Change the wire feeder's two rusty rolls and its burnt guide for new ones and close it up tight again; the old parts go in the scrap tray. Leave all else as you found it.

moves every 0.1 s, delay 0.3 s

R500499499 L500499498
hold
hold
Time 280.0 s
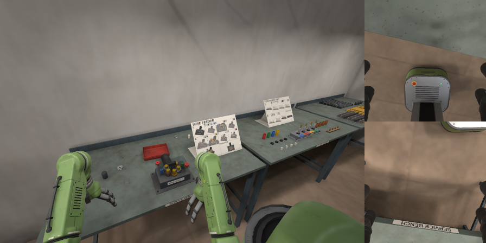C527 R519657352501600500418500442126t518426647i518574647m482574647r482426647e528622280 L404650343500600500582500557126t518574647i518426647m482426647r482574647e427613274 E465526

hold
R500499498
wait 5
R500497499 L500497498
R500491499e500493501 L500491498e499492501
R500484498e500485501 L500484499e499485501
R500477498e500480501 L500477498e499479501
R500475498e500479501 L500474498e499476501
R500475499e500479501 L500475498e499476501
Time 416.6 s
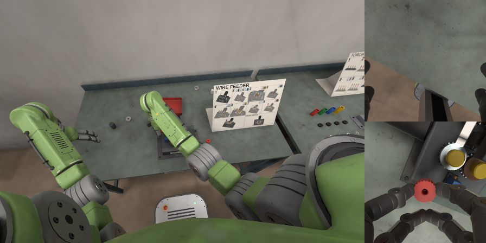C558 R465677343500600501561500421019t518483646i518517646m482505645r482496645e515622284 L377658312500600500579500561126t518574647i518426647m482426647r482574647e428615257 E492558

R506498496500464500500
R506498496500464500500
R505498496500465500500
R505498497500465500500
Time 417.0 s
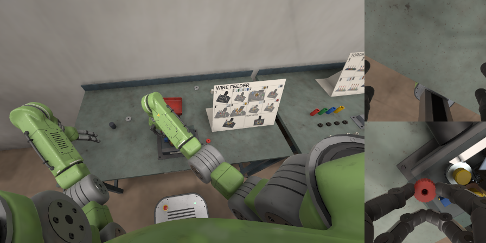C558 R466677342500600501593500463019t518483646i518517646m482505645r482496645e517621283 L377658312500600500579500561126t518574647i518426647m482426647r482574647e428615256 E492558

R506498498500464500500
R506498498500464500500
R506498499500465500500
R506498500499465500500
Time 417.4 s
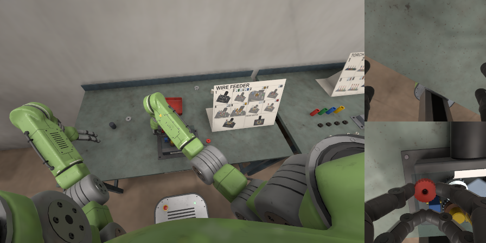C558 R468677341500600501599500516019t518483645i518517646m482505645r482496645e518619281 L377658312500600500579500561126t518574647i518426647m482426647r482574647e428615256 E492558

R506498500499466500500
R504499500500472500500e501492502
R503499500500480500500
R503499499500489500500
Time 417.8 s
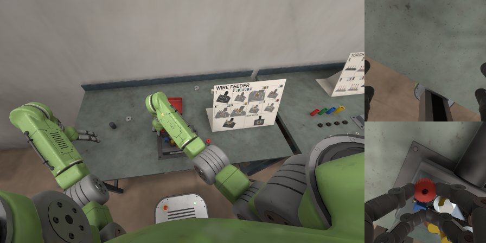C558 R471677342500600500577500564019t518483645i518517646m482505645r482496645e519618282 L377658312500600500579500561126t518574647i518426647m482426647r482574647e428615256 E492558

R502499498
hold
hold
hold
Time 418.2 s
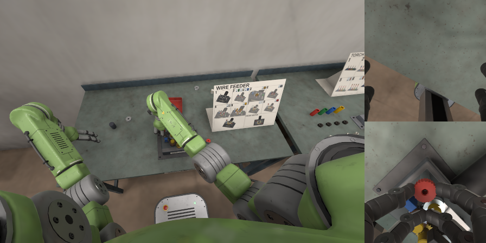C558 R471677343500600500553500585019t518483645i518517646m482505645r482496645e519615282 L377658312500600500579500561126t518574647i518426647m482426647r482574647e428615256 E492558

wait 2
R502496497t500518492i500472487m500475485r500525484 L501496498
R502497498t500499500i500499500m500499500r500501500
Ri500501500m500501500r500499500
Rt500499500m500501500r500499500
Rt500499499i500501499m500501499r500499499
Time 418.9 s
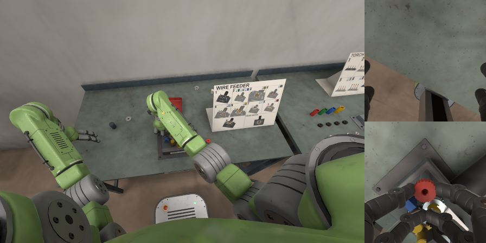C558 R472677343500600500553500585019t518483645i518518646m482505645r482496645e519615282 L377658312500600500579500561126t518574647i518426647m482426647r482574647e428615256 E492558

Rt500498499i500501499m500502499r500499499
Rt500491500i500507499m500513500r500488500
Rt500492501i500509500m500516501r500482501
Rt500495501i500506500m500514501
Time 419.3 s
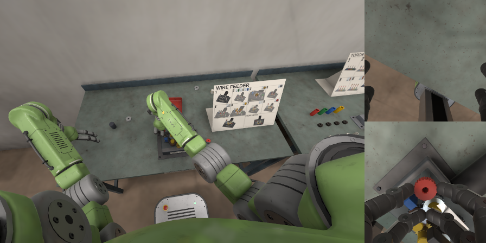C558 R471676343500600500553500585025t518480646i518521647m482508646r482493646e519615283 L377657312500600500579500561126t518574647i518426647m482426647r482574647e428615257 E492558

Rt500500501i500500501m500508501
Rt500502500r500496500
Rt500502500
R501499498500504501500m500501500
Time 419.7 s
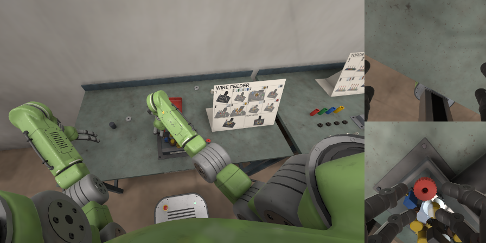C558 R471677343500600500553500585040t518472646i518528646m482522646r482478646e519615283 L377658312500600500579500561126t518574647i518426647m482426647r482574647e428615257 E492558

R501500498500511501500
R499500497500521500500
R498499496500530500500
R497498495500535500500
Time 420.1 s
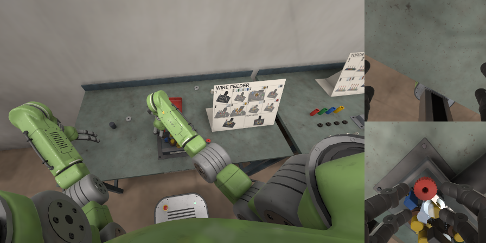C558 R471676343499600500555501583036t518474646i518526647m482525647r482475646e519615282 L377657312500600500579500561126t518574647i518426647m482426647r482574647e428615257 E492558

R496500495500537500500
R495499497500537500500
R496499498500537500500
R496499498500537500500
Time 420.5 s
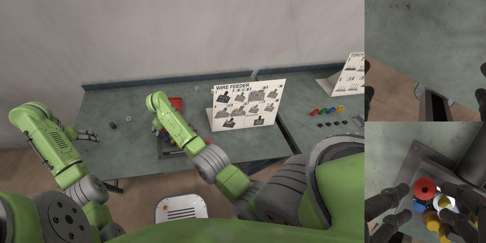C558 R470677342499600500584501555036t518474646i518526647m482526647r482475646e519617282 L377657312500600500579500561126t518574647i518426647m482426647r482574647e428615257 E492558

R495499499500537500500
R496499500500537500500
R496499501500537500500
R496499502500537500500
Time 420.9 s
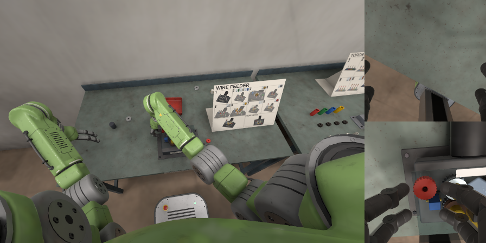C558 R468676341500600500600500502036t518474646i518526647m482526647r482475646e518619282 L377657312500600500579500561126t518574647i518426647m482426647r482574647e428615257 E492558

R497500502501536500500
R498500503501536500500
R498499503500537500500
R498499504500537500500
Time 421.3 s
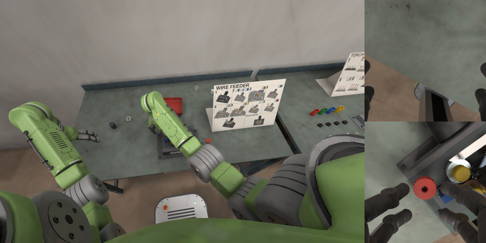C558 R466676342500600500586500448036t518474646i518526647m482526647r482475646e516620284 L377657312500600500579500561126t518574647i518426647m482426647r482574647e428615257 E492558

R498499504500537500500
R499499505500537501500
R501499505500537501500
R502499505500537500500
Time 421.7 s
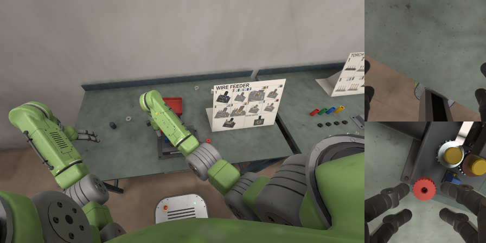C558 R464676344501600501546500411036t518474646i518526647m482526647r482475646e514622286 L377657312500600500579500561126t518574647i518426647m482426647r482574647e428615257 E492558

R502499505500537500500
R503499505500537500500
R503499504500537500500
R504500503500537500500
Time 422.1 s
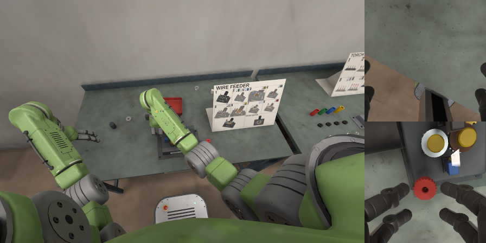C558 R464676346501600500491500400036t518474646i518526647m482526647r482475646e514623288 L377657312500600500579500561126t518574647i518426647m482426647r482574647e428615257 E492558

R504499503501537500500
R505499503501537500500
R505499503500537500500
R506499502500536500500
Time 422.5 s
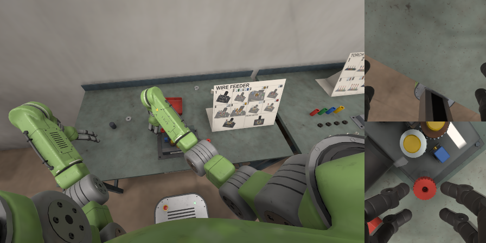C558 R465676348500600499440500420036t518474646i518526647m482526647r482475646e513624289 L377657312500600500579500561126t518574647i518426647m482426647r482574647e428615257 E492558

R507499501500537500500
R507500500500537500500
R507499499500537500500
R507499498500537500500
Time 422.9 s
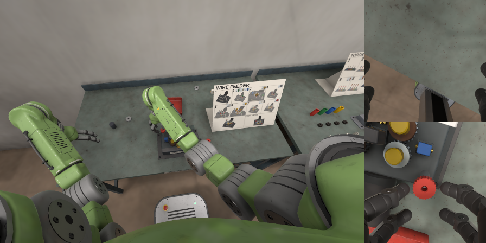C558 R467676350501600500407500464036t518474646i518526647m482526647r482475646e514625290 L377657312500600500579500561126t518574647i518426647m482426647r482574647e428615257 E492558

R507500497500537500500
R506500497500537500500
R506500496500537500500
R506499496500537500500
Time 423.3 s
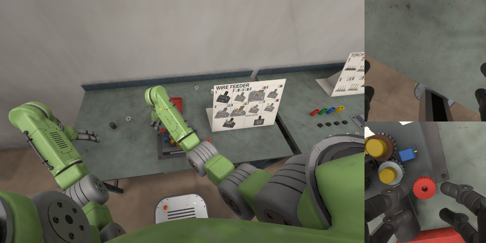C558 R469676350500600499402501519036t518474646i518526647m482526647r482475646e515627289 L377657312500600500579500561126t518574647i518426647m482426647r482574647e428615257 E492558

R506499495500537500500
R505499494500536500500
R504499493500536500500
R503499494500533500500
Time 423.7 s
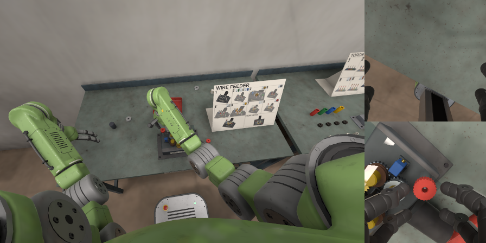C558 R471676349500600499427501568036t518474646i518526647m482526647r482475646e516629288 L377657312500600500579500561126t518574647i518426647m482426647r482574647e428615257 E492558

R502500496500526500500
R501500498500516500500
hold
hold
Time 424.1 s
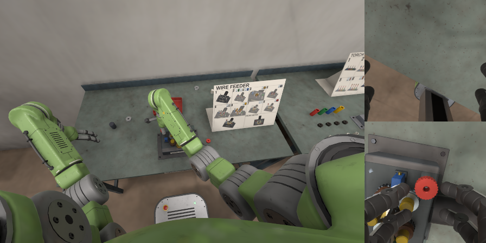C558 R473676346500600499472501596036t518474646i518526647m482526647r482475646e518631286 L377657312500600500579500561126t518574647i518426647m482426647r482574647e428615257 E492558

hold
hold
hold
R501501499
hold
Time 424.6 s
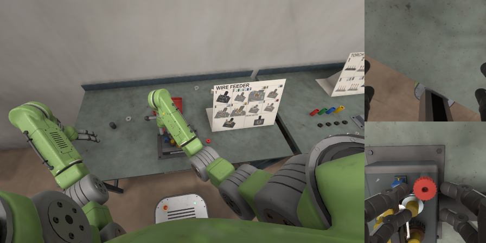C558 R472676346500600499486501599036t518474646i518526647m482526647r482475646e518631286 L377657312500600500579500561126t518574647i518426647m482426647r482574647e428615257 E492558

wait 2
Rt500504500i500495500m500496500r500504500
Ri500494500m500495500r500505500
Rt500504500m500495500
Rt500504500i500494499m500495500r500505500
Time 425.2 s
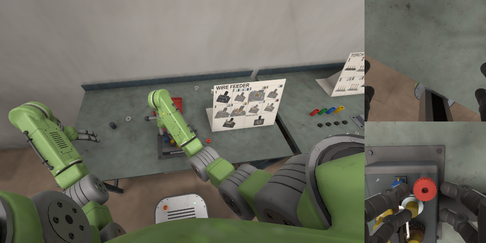C558 R472677346500600499485501599036t518474646i518526647m482525647r482475646e518632286 L377657312500600500579500561126t518574647i518426647m482426647r482574647e428615257 E492558

Rt500504500i500494499m500495500r500505500
Rt500504500i500499500m500495500r500505500
Rt500499500m500495500r500505500
Rm500495500r500505500
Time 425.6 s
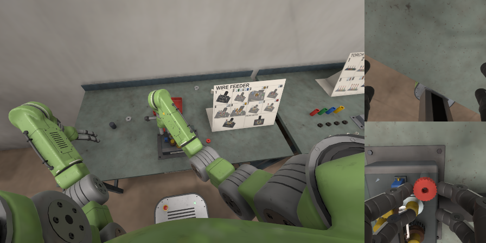C558 R472677346500600499485501599024t518480646i518520647m482519647r482481646e518632286 L377657312500600500579500561126t518574647i518426647m482426647r482574647e428615257 E492558

Rm500495500r500505500
Rm500495500r500505500
Rm500495500r500505500
Rm500495500r500505500
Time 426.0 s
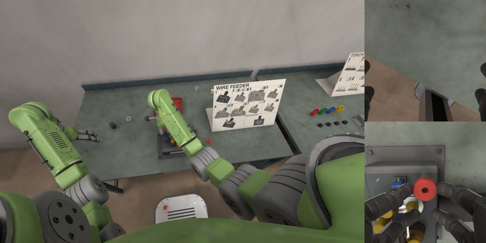C558 R472677346500600499485501599025t518479646i518520647m482513647r482486647e518632286 L377657312500600500579500561126t518574647i518426647m482426647r482574647e428615257 E492558

Rm500495500r500505500
Rt500503499i500494498m500495498r500505498
Rt500518493i500473488m500477486r500523486
Rt500530485i500457475m500462471r500538471
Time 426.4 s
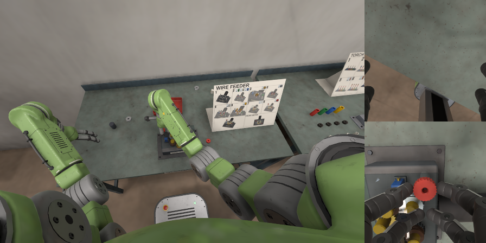C558 R472677346500600499485501599025t518479646i518520647m482508647r482492647e518632286 L377657312500600500579500561126t518574647i518426647m482426647r482574647e428615257 E492558

Rt500534480i500452465m500457462r500543462
R501499499i500453466m500458463r500542464
Rt500534480i500452466m500457464r500542464
hold
hold
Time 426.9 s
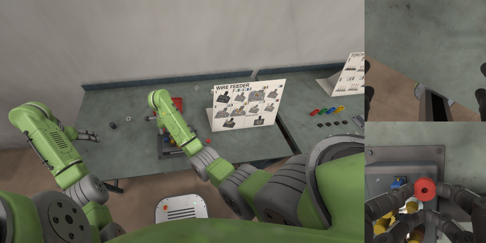C558 R472677346500600499485501599019t518482645i518517646m482504645r482496644e518632286 L377657312500600500579500561126t518574647i518426647m482426647r482574647e428615257 E492558

R501499500500493500500
R501499502500484500500
R500499503500474501500
R500498504500467501500
R498498504500464500500
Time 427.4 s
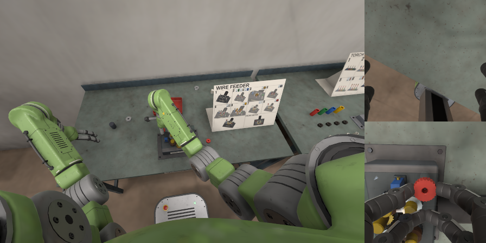C558 R472677346500600499478501598019t518483645i518517646m482504645r482495645e518631286 L377657312500600500579500561126t518574647i518426647m482426647r482574647e428615257 E492558

R497498504500463500500
R496498503500463500500
R496499503501463501500
R495499503500463501500
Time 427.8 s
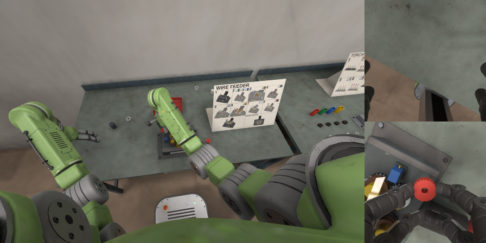C558 R472677348500600499434501576019t518482645i518517646m482504645r482495645e517630288 L377657312500600500579500561126t518574647i518426647m482426647r482574647e428615257 E492558

R495499502500463500500
R495498501500463500500
R495498501500463500500
R495498500500463500500e497492501
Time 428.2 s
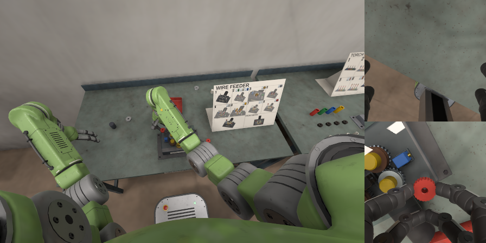C558 R469677350500600499404501529019t519482645i518517646m482504645r482495645e515628289 L377657312500600500579500561126t518574647i518426647m482426647r482574647e427615257 E492558

R495498499501463501500
R496498498500463501500
R496498497500463500500
R496499496500463500500
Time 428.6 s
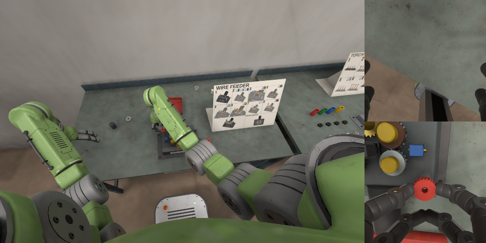C558 R467677350501600499404501474019t519482645i518517646m482504645r482495645e514625290 L377657312500600500579500561126t518574647i518426647m482426647r482574647e428615257 E492558

R497499495500463500500
R497498495500463500500
R498499495500463500500
R498498494500463501500
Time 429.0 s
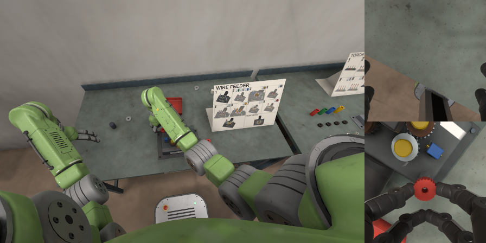C558 R465677349501600500432500427019t519483645i518517646m482504645r482495645e513624289 L377657312500600500579500561126t518574647i518426647m482426647r482574647e428615257 E492558

R499498493500463500500
R500499493500463500500
R500499493500463500500
R501499494500463500500
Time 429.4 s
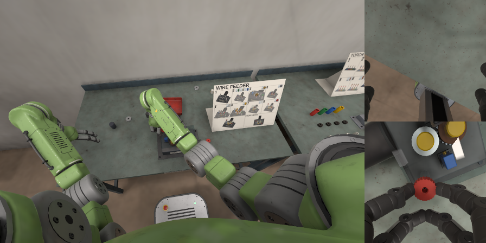C558 R464677347501600500481500402019t519483645i518517646m482504645r482495645e513623288 L377657312500600500579500561126t518574647i518426647m482426647r482574647e428615257 E492558

R502499494500463500500
R502498494500463501500
R503498495500463501500
R504498495500463500500
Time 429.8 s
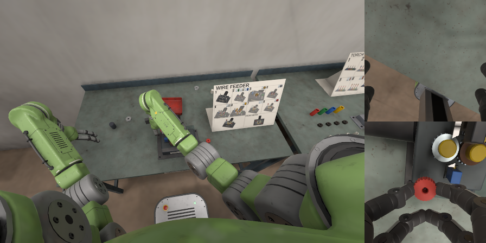C558 R464677345501600500536500407019t519483645i518518646m482504645r482495645e514622286 L377657312500600500579500561126t518574647i518426647m482426647r482574647e427615257 E492558

R505498496500463500500
R505498496500463500500
R505499497501463500500 L501499499
R506499498501462500500
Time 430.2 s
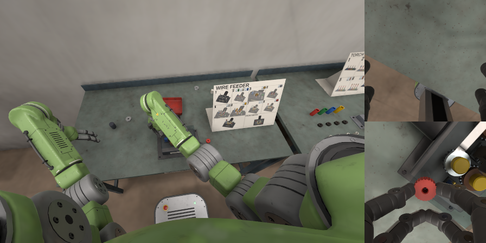C558 R465677342500600500580500440019t519483645i518518646m482504645r482495645e515622284 L377657312500600500579500561126t518574647i518426647m482426647r482574647e427615257 E492558

R506498498500462500500
R506499499500463500500
R506499500500463500500e503492499
R506498500500463500500
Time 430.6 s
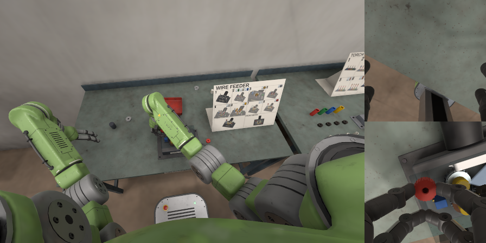C558 R467677342500600501600500491019t518483645i518518646m482504645r482495645e517621283 L377657312500600500579500561126t518574647i518426647m482426647r482574647e427615257 E492558

R506498501500463500500
R506498502500463501500
R505498503500464501500
R503498502500470500500
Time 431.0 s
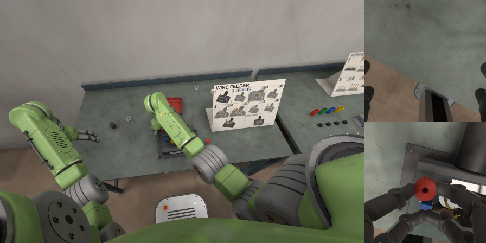C558 R470677342500600500589500545019t518483645i518518646m482504645r482495645e518618282 L377657312500600500579500561126t518574647i518426647m482426647r482574647e427615257 E492558

R502498502501479500500
R501498501500489500500
R501498499500496500500
R500498499
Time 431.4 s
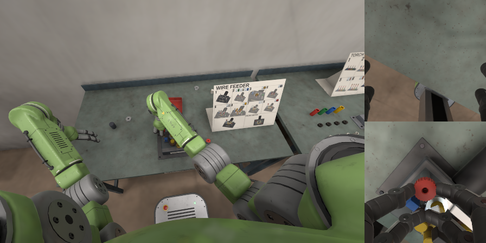C558 R471677343500600500558500581019t518483645i518518646m482504645r482495645e519616282 L377657312500600500579500561126t518574647i518426647m482426647r482574647e427615257 E492558

hold
hold
hold
hold
Rt500518492i500472487m500475485r500525485
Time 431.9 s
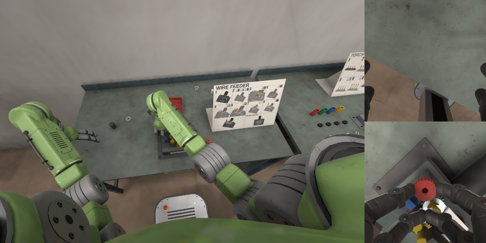C558 R471677343500600500552500585019t518483645i518518646m482504645r482495645e519615282 L377657312500600500579500561126t518574647i518426647m482426647r482574647e428615257 E492558

Rt501500500i500499500m500499500r500501500
Rt500499500i500501500m500501500r500499500
Rt500499500i500501500r500499500
Rt500499499i500500499m500501499r500499499
R501500499t500498499i500501499m500502499r500499499
Rt500491500i500507499m500513500r500487500
Rt500491501i500508500m500517501r500483501
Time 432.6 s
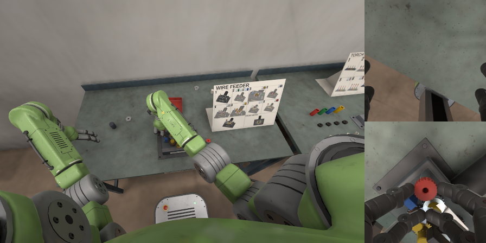C558 R471676343500600500553500585025t518481646i518521647m482507645r482493646e519615283 L377657312500600500579500561126t518574647i518426647m482426647r482574647e428615257 E492558

Rt500495501i500505500
Rt500500501i500500501m500509501r500491501
Rt500502501
Ri500498500
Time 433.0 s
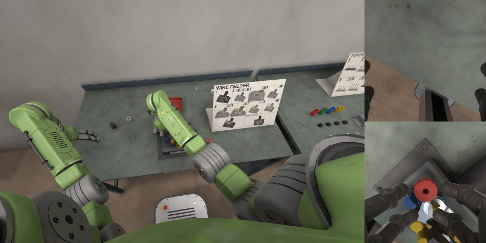C558 R471677343500600500553500585039t519472646i518527646m482520646r482480646e519615283 L377657312500600500579500561126t518574647i518426647m482426647r482574647e428615257 E492558

R501500499500504501500
R501500498500512501500
R500500497500521500500
R498499496500530500500
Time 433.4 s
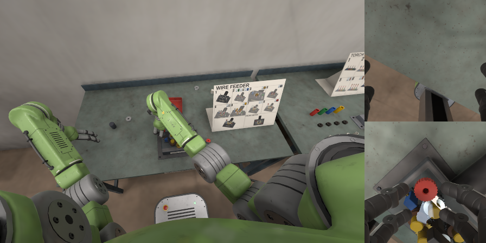C558 R471677343500600500553500585036t519474647i518526647m482525646r482475646e519615283 L377657312500600500579500561126t518574647i518426647m482426647r482574647e428615257 E492558

R497499495500535500500
R496499495500537500500
R496500496500537500500
R496500498500537500500
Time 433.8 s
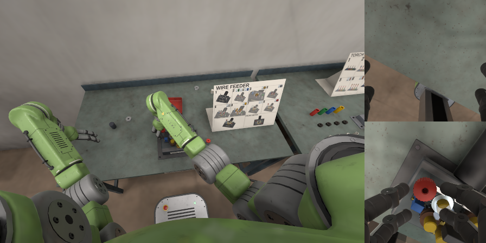C558 R470677342499600500580501560036t519474647i518526646m482525646r482474646e519617282 L377657312500600500579500561126t518574647i518426647m482426647r482574647e428615257 E492558

R496500499500537500500
R495499500500537500500
R495499500500537500500
R496499500500537500500
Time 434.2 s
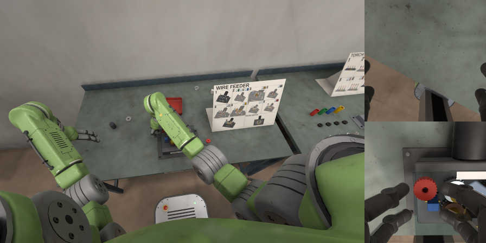C558 R468677341500600500600500509036t519474647i518526646m482525646r482474646e518619282 L377657312500600500579500561126t518574647i518426647m482426647r482574647e428615257 E492558

R496499501500537500500
R496499502501537500500
R497499503501536500500
R497499504500536500500
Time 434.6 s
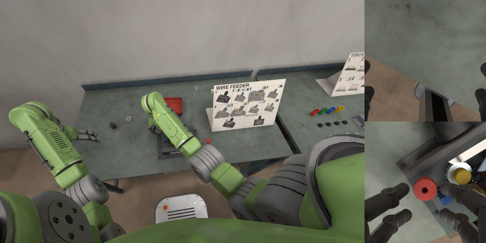C558 R466677342500600500589500454036t519474647i518526646m482525646r482474646e516621283 L377657312500600500579500561126t518574647i518426647m482426647r482574647e428615257 E492558

R498499504500537500500
R499498504500538500500
R500499504500537500500
R501500504500536500500
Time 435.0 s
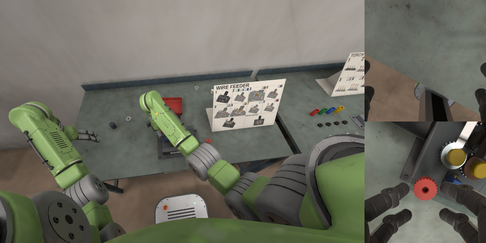C558 R464677344501600501552500415036t519474647i518526646m482525646r482474646e515622285 L377657312500600500579500561126t518574647i518426647m482426647r482574647e428615257 E492558

R501500505501537501500
R502500505501537500500
R502499505500537500500
R504499504500537500500
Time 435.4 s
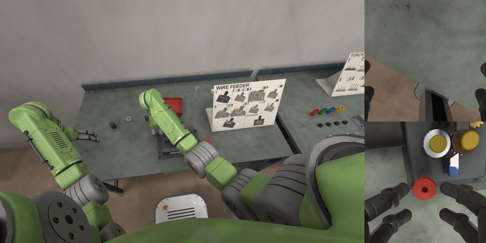C558 R464677346501600500499500400036t519474647i518526646m482525646r482474646e513623287 L377657312500600500579500561126t518574647i518426647m482426647r482574647e428615257 E492558

R505499504500537500500
R505499504500537500500
R505499503500537500500
R505499503500537501500
